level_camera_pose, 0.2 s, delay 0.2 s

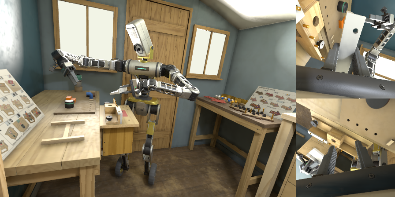R -474 178 964, 59 79 -14, -58 54 61, 39. L -156 197 938, -93 29 21, -28 -96 8, 27. Base. Camera 1251, 2 25 97, 100 -10 0
R382544491559579486442554561039 L461549485407529521472404508027 B500500500

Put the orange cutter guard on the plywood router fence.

R365555506524597489453521586090 L464551494433574510427433514000
